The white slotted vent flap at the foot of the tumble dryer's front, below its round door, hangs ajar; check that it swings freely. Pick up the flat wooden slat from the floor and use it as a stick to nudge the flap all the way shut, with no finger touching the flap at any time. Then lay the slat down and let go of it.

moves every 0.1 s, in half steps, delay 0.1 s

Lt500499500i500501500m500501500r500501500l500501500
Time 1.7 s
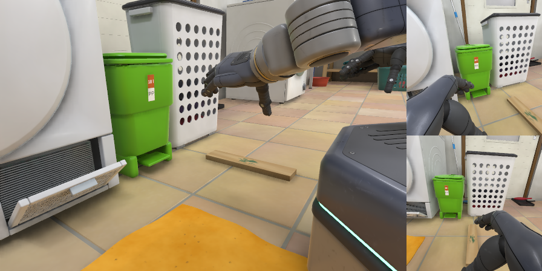C517 R603513415436575484445470578096t515488623i521606624m504606625r487607622l472604602e660503330 L519517376510574567577537448096t515512623i521394624m504394625r487393622l472396602e606484338

L503508512498504504500r500505500l500503502
L508520529495512510500t500485503i500507502m500505500
L514532545491518517500t500497501i500503501m500504500
L519538557492522521500
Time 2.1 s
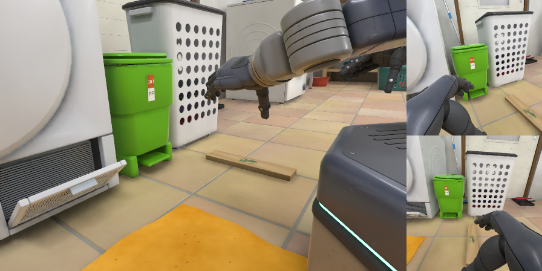C517 R603513415436575484445470578096t515488623i521606624m504606625r487607622l472604602e660503330 L520520380510576564572539442093t515505625i521398625m504397625r488398622l472398604e606484337

L519542563490524523500t500504499m500501500
L519544565488526525500
L519544565490526525500e483516485
L521544564490526523500e481516490
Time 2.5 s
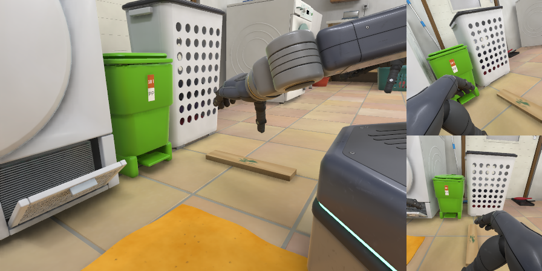C517 R603513415436575484445470578096t515488623i521606624m504606625r487607622l472604602e660503330 L524531395507583555549545425093t515507624i521399626m504398625r487398622l472399604e604487331

L519542565490524523500e477520488
L521542564490524523500e473522484
L521544562490526523500e467524487
L519544563490526525500e461526491
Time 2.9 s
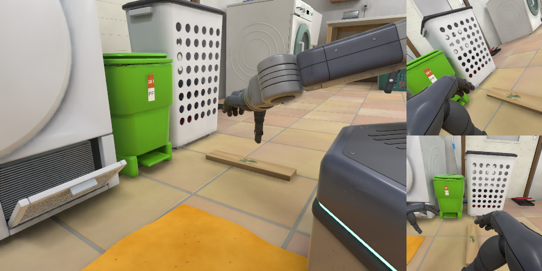C517 R603513415436575484445470578096t515488623i521606624m504606625r487607622l472604602e660503330 L528540408503588548529545415094t515507624i521399626m504398625r487398622l472399604e599490329

L519544565490526525500
L521542564490524523500
L521542562490524523500
L521544564490526523500
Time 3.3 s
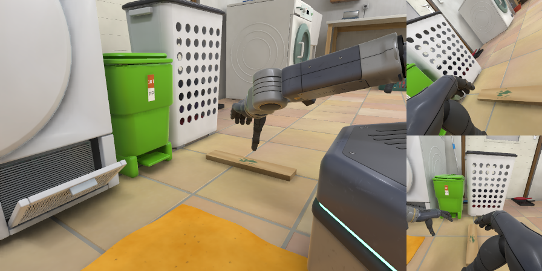C517 R603513415436575484445470578096t515488623i521606624m504606625r487607622l472604602e660503330 L532550422495591540504541409094t515507624i521399626m504398625r487398622l472399604e589496327

L521544564490526523500
L521542564490524523500
L521542564490524523500
L521544560490524523500
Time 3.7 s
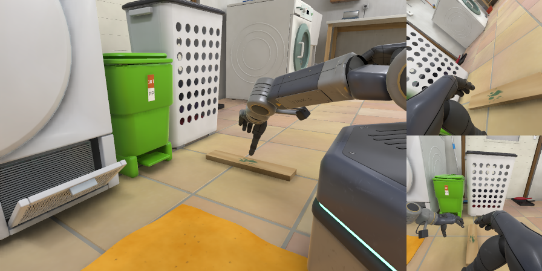C517 R603513415436575484445470578096t515488623i521606624m504606625r487607622l472604602e660503330 L537561437485593533476529407094t515507624i521399626m504398625r487398622l472399604e565505328

L519546557490524523500
L519544559492524521500
L519540565492524521500
L522538566492524521500
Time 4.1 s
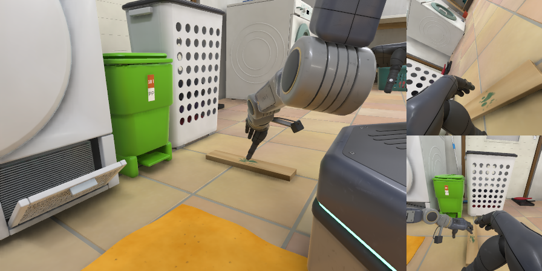C517 R603513415436575484445470578096t515488623i521606624m504606625r487607622l472604602e660503330 L540570448476592530457518411094t515507624i521399626m504398625r487398622l472399604e539504334

L523534560492522519500
R500498498 L518530551493520517500
L513520535497514510500
L505508518498506504500
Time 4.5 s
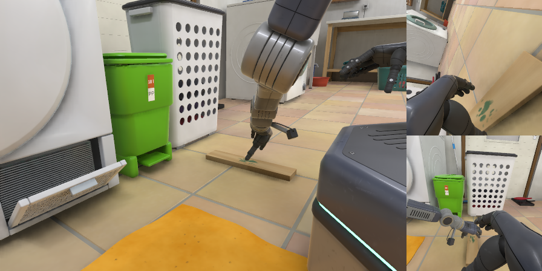C517 R603513414436575484445470578096t515488623i521606624m504606625r487607622l472604602e660503330 L544578461467590529441505419094t515507624i521399626m504398625r487398622l472399604e529497359

hold
hold
hold
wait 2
L500496498
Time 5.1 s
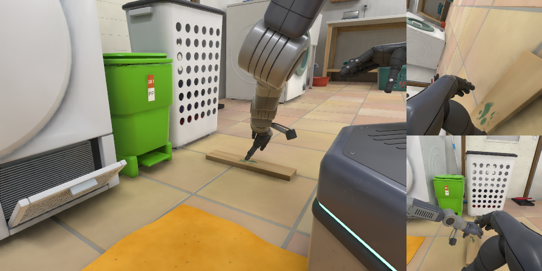C517 R603513414436575484445470578096t515488623i521606624m504606625r487607622l472604602e660503330 L544579461467590529441504420094t515507624i521399626m504398625r487398622l472399604e529496360

hold
hold
hold
L504522502t500498500i500502500r500504500l500503502
L506544501t500486502i500506501m500504500
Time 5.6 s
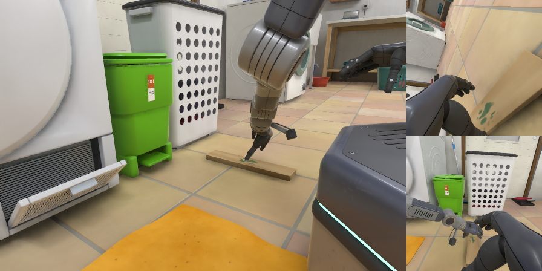C517 R603513414436575484445470578096t515488623i521606624m504606625r487607622l472604602e660503330 L544578461467590529441504419094t515507624i521399626m504398625r487398622l472399604e529497360

L508554501t500496500i500503500r500503500l500502501
L508556499t500489501i500505501r500501500l500501501
L506548496500500500500t501476499i500513501m500507500r500501500
L498526504t500504499i500500499m500501500
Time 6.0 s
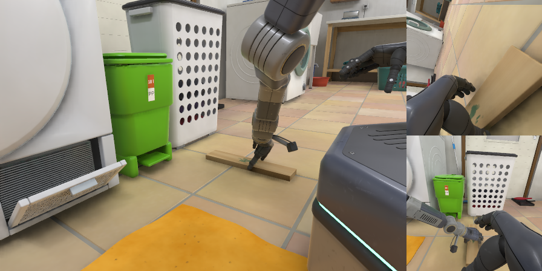C517 R603513414436575484445470578096t515488623i521606624m504606625r487607622l472604602e660503330 L546590461467590529441504420081t515499625i521403626m504402625r488402622l472401605e532493370

L492516503500500500500t502503500
R500502502 Lt504507500i500493499
hold
Lt503502500i500499500
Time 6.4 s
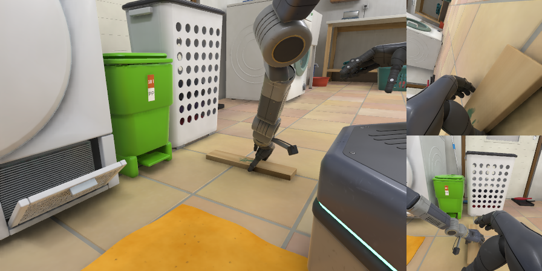C517 R604513414436575484445470578096t515488623i521606624m504606625r487607622l472604602e660502330 L548591464467590529440504420085t513504624i521404625m504403625r488402622l472404606e538488379

L489514483t503497500i500504500m500504500r500504500l500504502
L488510481t502496500m500505500r500505500l500505502
L489500483t502495500i500505500m500505500r500505500l500505502
L491498487t501495500i501506500m500505500r500505500l500505501
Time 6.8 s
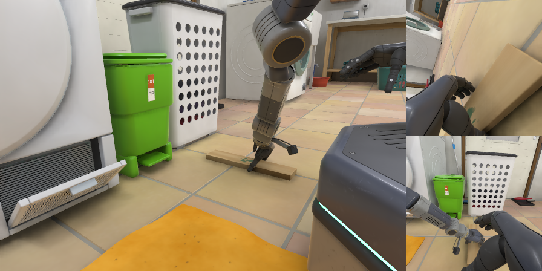C517 R603513415436575484445470578096t515488623i521606624m504606625r487607622l472604602e660503330 L547591463467590528441503420080t514501624i520405625m504407625r488406621l472409608e535489377

Lt501496500i501506500m500505500r500505500l500505500
Lt500495500i500506500m500505500r500505500l500504500
L499500494t500495500i500506500m500505500r500505500l500500499
R500500500 Lt500495500i500506500m499500500r500505500l499497498
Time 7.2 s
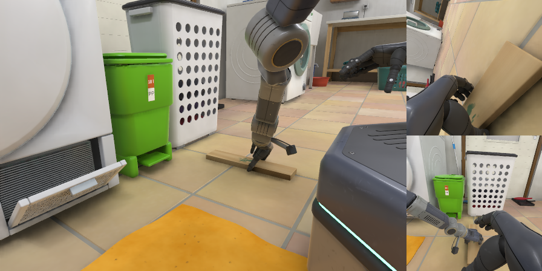C517 R603513415436575484445470578096t515488623i521606624m504606625r487607622l472604602e660503330 L546591463467590528441504420070t515497624i521412625m504412625r488412621l473417611e534490375

Lt501494500i500500501m500499500r500505500
Lt501490500i500505500m500502499r500504500l499499498
Lt502472498i500515499m500508499
Lt504456491i499524497m500513498
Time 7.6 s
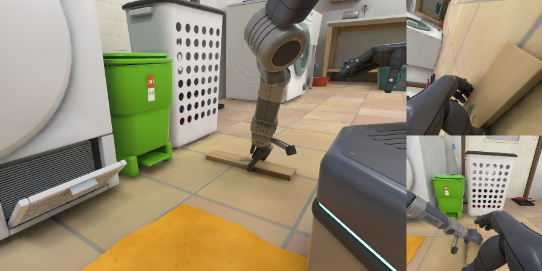C517 R603513415436575484445470578096t515488623i521606624m504606625r487607622l472604602e660503330 L546591462467590529440504420067t514495624i521413626m504413625r488418621l473417611e533490375

Lt504451488i499526496m500513498
Lt505451487i499528496m501515498r500503500l500501500
Lr500504500l500502500
Li500529495m501516498
L504500496r500507499
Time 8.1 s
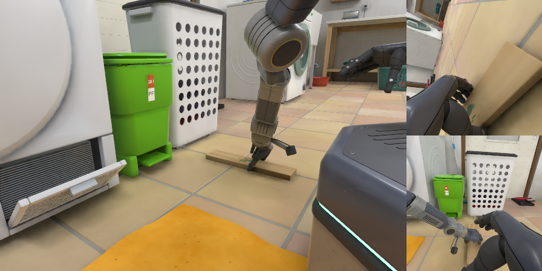C517 R603513415436575484445470578096t515488623i521606624m504606625r487607622l472604602e660503330 L546591462467590529440504420063t514492624i521414625m504413625r487418622l473418609e533490375

L507494493500500500500
L508482495502500502500
L502470500504500504500
L496458494504500506500
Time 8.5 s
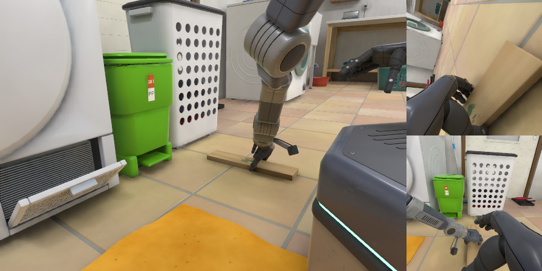C517 R603513415436575484445470578096t515488623i521606624m504606625r487607622l472604602e660503330 L547590461467590529440504420063t516492625i522414625m504413625r487418621l473419609e534493370

L489444483507500507500
L476438472507500509500t502453487r500500501e527536411
L464450449503498510500r500497501
L453468424
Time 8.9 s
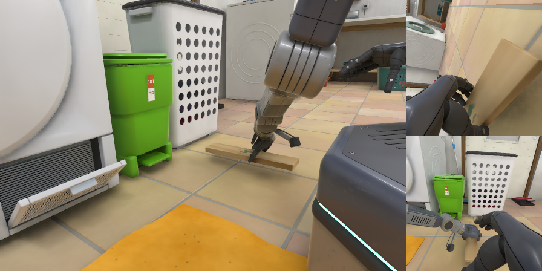C517 R603513415436575484445470578096t515488623i521606624m504606625r487607622l472604602e660503330 L544579458462587533440504420063t516492625i522414625m505413626r487424621l473419609e539502352

L450482412498500504500
L452488412498500502500r500502500
L454490411498500502500
L452488412498500502500
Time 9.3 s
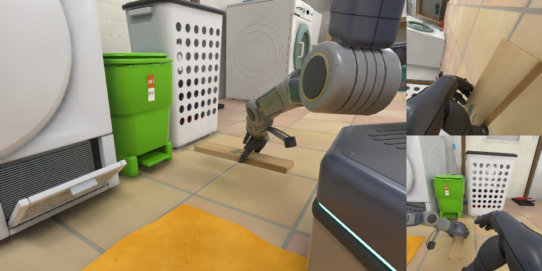C517 R603513415436575484445470578096t515488623i521606624m504606625r487607622l472604602e660503330 L534574440459586531440501420063t515492624i522414625m505413626r487422622l473419609e549506332

L450490410496500502500r500498500
L450492410496498502500
L450492410496498502500
L450490410496500504500r500501500
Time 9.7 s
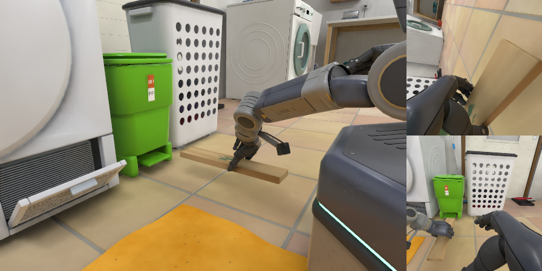C517 R603513415436575484445470578096t515488623i521606624m504606625r487607622l472604602e660503330 L523572420458586529441498419063t515492624i522414625m505413626r487422622l473419609e567504325

L450490410r500504499
L450492412498498502500
L448492412496498502500r500499500
L450490412
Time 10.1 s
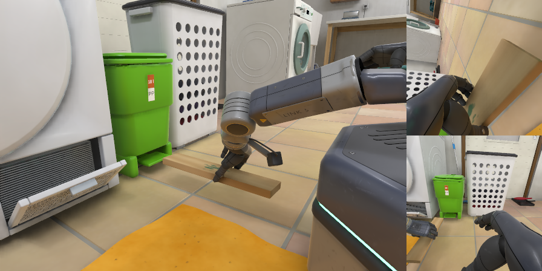C517 R603513415436575484445470578096t515488623i521606624m504606625r487607622l472604602e660503330 L512571400456585528441496419063t515492624i522414625m505413626r487425621l473419609e575502325

L448490412496500502500
L448490412
L448490412496498502500m499517497r500502500
L448492412496498502500
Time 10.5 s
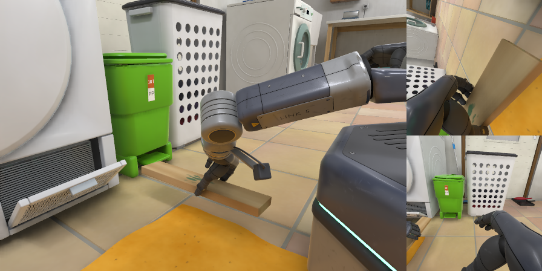C517 R603513415436575484445470578096t515488623i521606624m504606625r487607622l472604602e660503330 L501569380454585525441492419063t515492624i522414625m505413626r487422621l473419609e576502327

L446490412
L448490412498500502500r500498500
L448490412496498502500
L451492416496498502500
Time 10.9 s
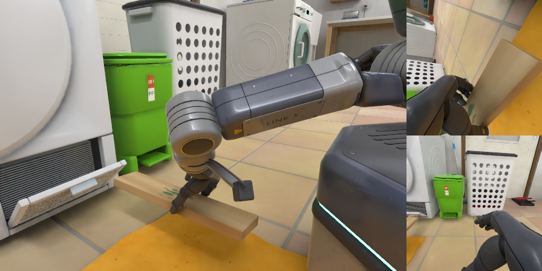C517 R603513415436575484445470578096t515488623i521606624m504606625r487607622l472604602e660503330 L490567360453585523442490419063t515492624i522414625m504413626r487424621l473419609e569504332

L458492427496500502500r500501500
L467492445r500504500
L481494469498498502500
Lr500498500
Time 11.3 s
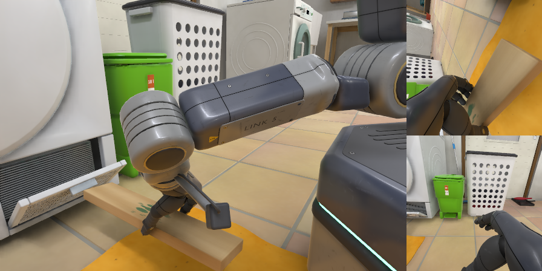C517 R603513415436575484445470578096t515488623i521606624m504606625r487607622l472604602e660503330 L480566343452585521443487419063t515492624i522414625m504413626r487424621l473419609e557506335

hold
L500498500
L498498502r500501500
L483496509r501505500
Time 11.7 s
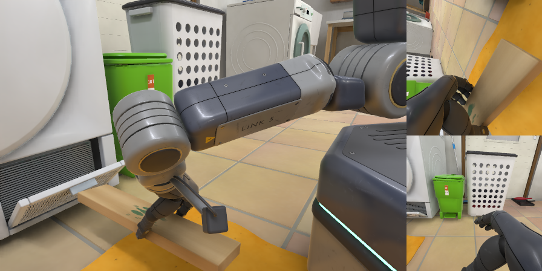C517 R603513415436575484445470578096t515488623i521606624m504606625r487607622l472604602e660503330 L480566343451585520443487419063t515492624i522414625m504413626r487421621l473419609e557506335

L465492519498502502500
L464482521r500498500
L468470521
L470462521e480500496
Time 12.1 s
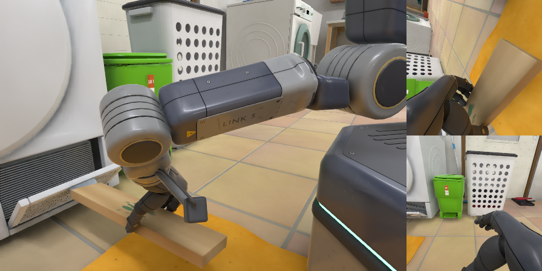C517 R603513415436575484445470578096t515488623i521606624m504606625r487607622l472604602e660503330 L474564346451585520443486419063t515492624i522414625m504413626r488425621l473419609e552506335

L468462523e477500494
L468466523r500502500
L466468525500500500500
L466472525
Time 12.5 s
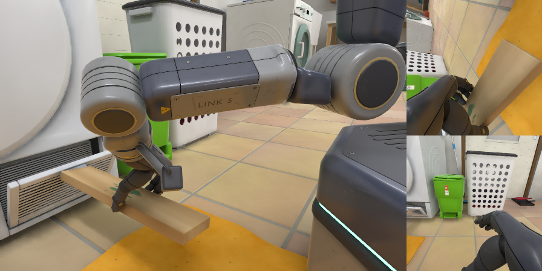C517 R603513415436575484445470578096t515488623i521606624m504606625r487607622l472604602e660503330 L467557351451585520443486419063t515492624i522414625m504413626r487422621l473419609e548506335

L464476525
L464480525m501517497r501499500
L464484525
L470490521
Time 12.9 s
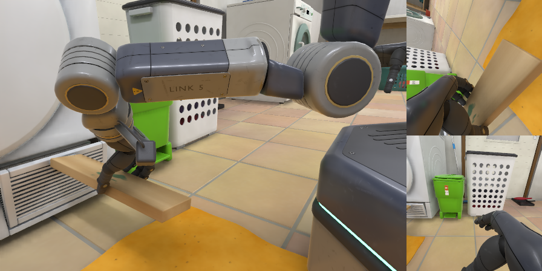C517 R603513415436575484445470578096t515488623i521606624m504606625r487607622l472604602e660503330 L459552356451585520443486419063t515492625i522414625m504413626r487423621l473419609e540505336

L473492518t502453487i498530495r500502500
L477492516
L477492516
L483492511r500499500
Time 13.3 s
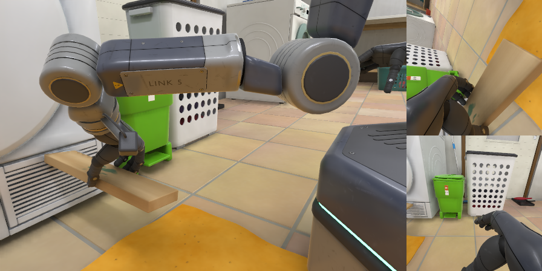C517 R603513415436575484445470578096t515488623i521606624m504606625r487607622l472604602e660503330 L454551360452586519442486420063t516492625i522414625m505413626r488423621l473419609e534503336

Lt502452486i498528495m499516497r500497500
hold
Lr500501500
L492494505t500453487r500505500
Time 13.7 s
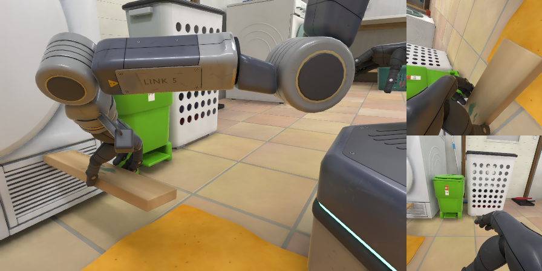C517 R603513415436575484445470578096t515488623i521606624m504606625r487607622l472604602e660503330 L453551361453586519442486420063t519491625i523413625m506413625r488422621l473419609e534503336

L518496498
L548500494r500498500
L573514510502498500500
R502498498 L581522535504500498500
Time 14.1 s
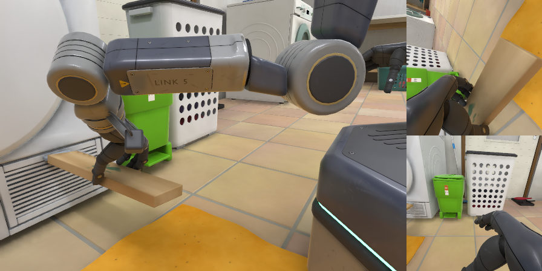C517 R603513415436575484445470578096t515488623i521606624m504606625r487607622l472604602e660503330 L460551361451585520442486420063t517491624i521413625m504413626r488424621l473419609e543505336

L579530558506502496500r500499500
L570534568506502496500r500504500
L566536575506500496500
L566536575506500496500r500502500
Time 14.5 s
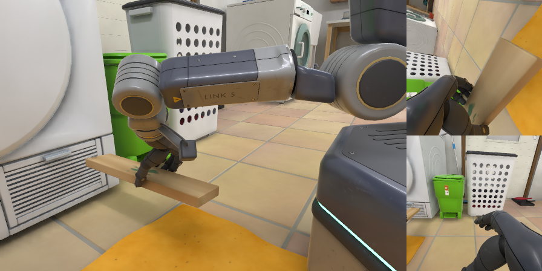C517 R603513414436575484445470578096t515488623i521606624m504606625r487607622l472604602e660503330 L474557372454586522441490420063t517491624i521413625m504413626r488422621l473419609e554506334

L566534573507502493500r500496500
L566534573507502493500
L566536573506502496500
L566538573506502496500r500504500
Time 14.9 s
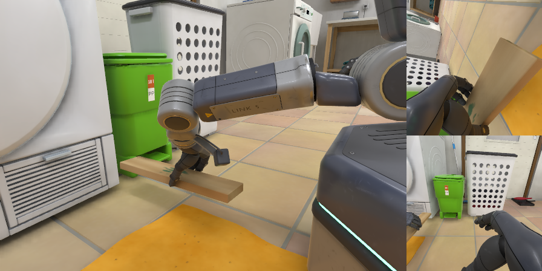C517 R603513414436575484445470578096t515488623i521606624m504606625r487607622l472604602e660503330 L491567390458587526441496420063t517491624i521413625m504413626r488421621l473419609e562505330

L562546569506502496500
L553556562506502498500
L538568543506502498500i499530496r500497500
L520572522
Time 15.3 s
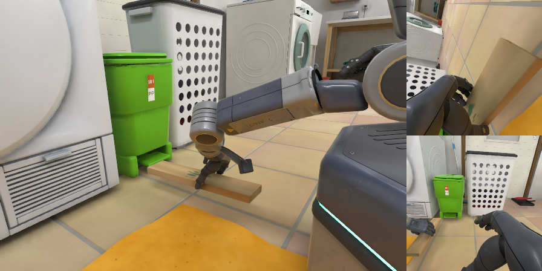C517 R603513414436575484445470578096t515488623i521606624m504606625r487607622l472604602e660503330 L502577404461587529440500420063t517491624i521413625m504413626r488425621l473419609e562505328

L509558509
L502536502r500501500
L498516500r500504500
hold
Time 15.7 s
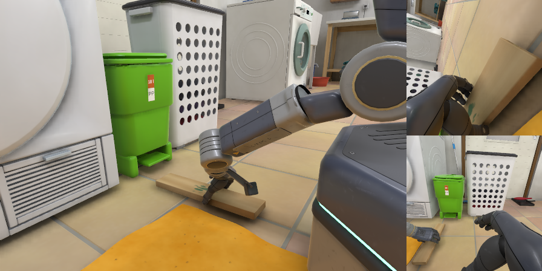C517 R603513415436575484445470578096t515488623i521606624m504606625r487607622l472604602e660503330 L505590407462587531439502420063t517491624i521413625m504412626r488422621l473419609e557506331

Lr500501500
Lr500496500
Lt501464493i499523498m500513498r500497500
Lt500487499i500508500m500505499r500499500
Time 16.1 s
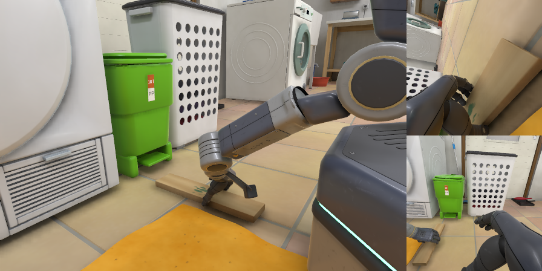C517 R603513414436575484445470578096t515488623i521606624m504606625r487607622l472604602e660503330 L505590407462587531439502420063t517491625i522413625m504412626r487422621l473419609e557506331

Lt500501500i500499500m500499500r500502500l500499500
Lt500502500i500498500m500498500r500500501l500497500
Lt500503500i500497500m500497500r500498500l500496500
Lt500503499i500496500m500496500r500495500l500495500
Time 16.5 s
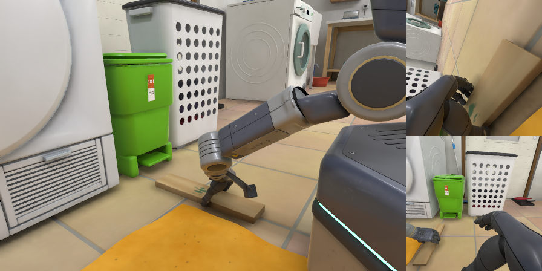C517 R603513414436575484445470578096t515488623i521606624m504606625r487607622l472604602e660503330 L505590407462587531439502421069t517494624i522411625m504411626r487422622l473417609e557506331

Lt499513499i500489500m500489500r500483500l500489498
Li499491501m500489500r500483500l500488497
Lt499508500i499494500m500494500r500485500l500491497
Li499502500m500501500l500495498
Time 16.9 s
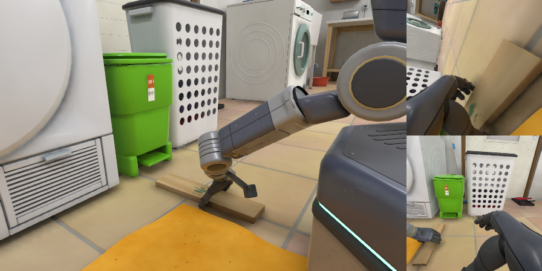C517 R603513414436575484445470578096t515488623i521606624m504606625r487607622l472604602e660503330 L505590407462587531439502421092t516506624i521400626m504399626r487404622l472403606e557506331

L502498500t499498501
L500482500
L500464500
L500442500
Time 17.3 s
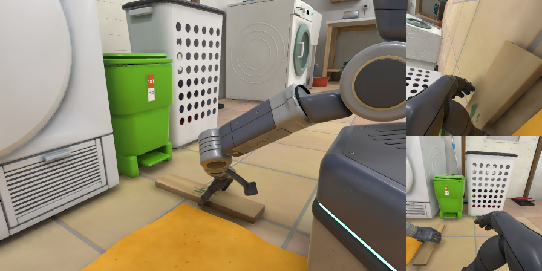C517 R603513414436575484445470578096t515488623i521606624m504606625r487607622l472604602e660503330 L505588407462587531439502421088t515505625i521402626m504402626r487401622l472401605e557506330

L500426500
L500418500
L500418500
L500432500
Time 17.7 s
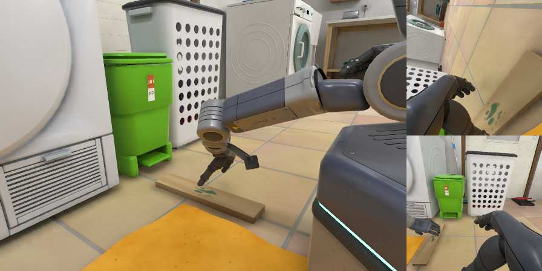C517 R603513414436575484445470578096t515488623i521606624m504606625r487607622l472604602e660503330 L505572407462587531439502420087t515505625i521402626m504402626r487401622l472401605e563505327

L500450500
L500472500
hold
hold
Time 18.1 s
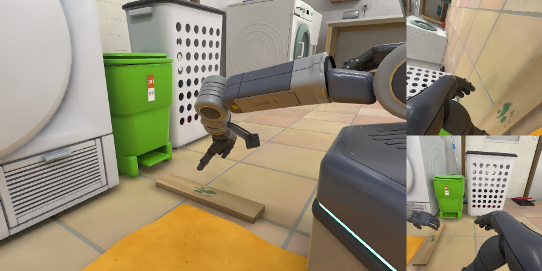C517 R603513414436575484445470578096t515488623i521606624m504606625r487607622l472604602e660503330 L505563407462587531439502420087t515504625i521402626m504402626r487401622l472401605e565505326

hold
hold
hold
hold
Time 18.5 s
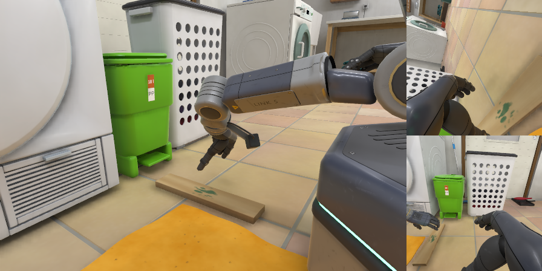C517 R603513414436575484445470578096t515488623i521606624m504606625r487607622l472604602e660503330 L505563407462587531439502420087t515504625i521402626m504402626r487401622l472401605e565505326

L500498500
hold
hold
hold
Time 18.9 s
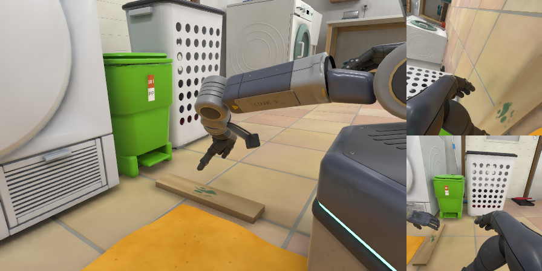C517 R603513414436575484445470578096t515488623i521606624m504606625r487607622l472604602e660503330 L505563407462587531439502420087t515504625i521402626m504402626r487401622l472401605e565505326

done
